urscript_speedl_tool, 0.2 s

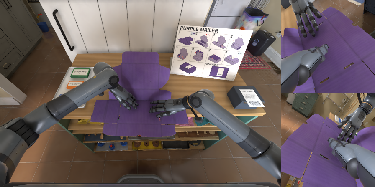R 145 627 330, -11 99 3, -97 -11 22, 20, tips 58 103 74, 33 142 96, 6 137 116, -22 144 97. L -126 596 377, -34 94 -9, -94 -34 -2, 29, tips 58 -103 74, 33 -143 96, 6 -154 101, -22 -144 97. Base. Head 0 53. Camera 1465, 0 79 61, 100 0 0

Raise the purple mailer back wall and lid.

speedl(in_tool([0.162, -0.036, -0.046, -0.03, -0.03, 0.08]), a=5) # right
rq_move(196) # right
set_thumb([0.000, 0.000, 0.000]) # right
set_index([0.000, 0.000, 0.000]) # right
set_middle([0.000, 0.025, -0.020]) # right
set_ring([0.000, 0.000, 0.000]) # right
speedl(in_tool([0.000, 0.000, 0.000, 0.00, 0.00, 0.00]), a=5) # left
rq_move(180) # left
set_thumb([0.000, 0.000, 0.000]) # left
set_index([0.000, 0.000, 0.000]) # left
set_middle([0.000, -0.003, -0.015]) # left
set_ring([0.000, 0.000, 0.000]) # left
set_base([0.000, 0.000, 0.00])
set_head([0.00, 0.00])
